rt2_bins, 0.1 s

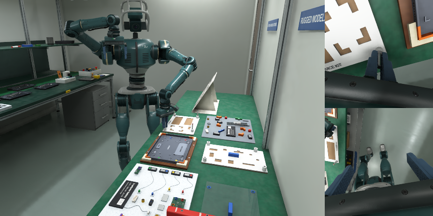R 392 -141 464, 0 0 -100, 0 -100 0, 110. L 499 148 39, -1 0 -100, 53 -85 0, 8. Base. Camera 1828 -81 616, -94 15 -32, 16 99 0

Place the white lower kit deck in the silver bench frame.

0 128 128 128 128 128 128 0 128 128 128 128 128 128 209 128 128 128
